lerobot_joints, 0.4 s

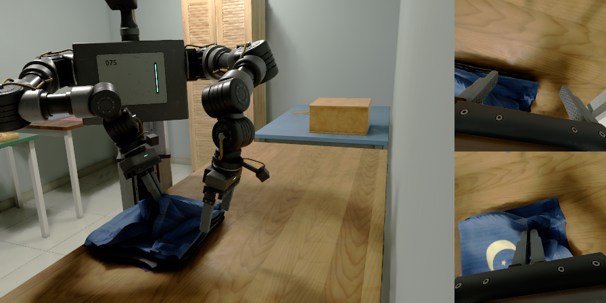R joints 79 9 -89 107 -69 -27 122, 479 58 161, 26 39 -88, 85 -53 1, 4. L joints 93 17 -114 59 -69 29 13, 620 191 149, -14 -21 -97, 85 -53 -1, 110. Torso joints 773. Base. Camera 1447 84 527, -95 16 -26, 18 98 -4
{"right_j1.pos": 79.3, "right_j2.pos": 8.8, "right_j3.pos": -88.6, "right_j4.pos": 106.6, "right_j5.pos": -69.3, "right_j6.pos": -27.3, "right_j7.pos": 122.0, "right_grip.pos": 3, "left_j1.pos": 93.4, "left_j2.pos": 16.5, "left_j3.pos": -114.2, "left_j4.pos": 58.7, "left_j5.pos": -68.6, "left_j6.pos": 29.3, "left_j7.pos": 12.7, "left_grip.pos": 100, "t1.pos": 773.4, "forward.pos": 0.0, "left.pos": 0.0, "turn_left.pos": 0.0}

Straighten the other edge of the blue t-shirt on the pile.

{"right_j1.pos": 78.8, "right_j2.pos": 6.2, "right_j3.pos": -89.2, "right_j4.pos": 98.2, "right_j5.pos": -68.2, "right_j6.pos": -24.5, "right_j7.pos": 116.5, "right_grip.pos": 0, "left_j1.pos": 93.4, "left_j2.pos": 16.5, "left_j3.pos": -114.2, "left_j4.pos": 58.6, "left_j5.pos": -68.6, "left_j6.pos": 29.3, "left_j7.pos": 12.7, "left_grip.pos": 100, "t1.pos": 773.4, "forward.pos": 0.0, "left.pos": 0.0, "turn_left.pos": 0.0}
